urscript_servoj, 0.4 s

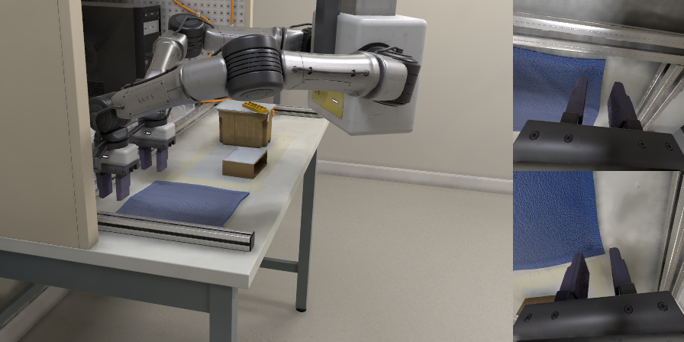R joints 96 10 -111 85 -82 71 -165, 536 11 56, 0 0 -100, 84 -54 0, 30. L joints 101 24 -122 72 109 -68 99, 637 186 61, 0 0 -100, 84 -54 0, 30. Torso joints 301. Base. Camera 650 1328 521, -26 -90 -34, -96 26 3
servoj([1.6829, 0.1832, -1.9320, 1.4881, -1.4259, 1.2443, -2.8857]) # right
rq_move(173) # right
servoj([1.7593, 0.4270, -2.1255, 1.2632, 1.9003, -1.1846, 1.7238]) # left
rq_move(173) # left
set_torso([0.301])
set_base([0.000, 0.000, 0.0000])

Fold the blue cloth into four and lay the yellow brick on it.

servoj([1.6683, 0.1802, -1.9391, 1.4835, -1.4386, 1.2336, -2.9122]) # right
servoj([1.7395, 0.4194, -2.1398, 1.2517, 1.8956, -1.1570, 1.7547]) # left
set_base([0.000, 0.000, -0.0004])
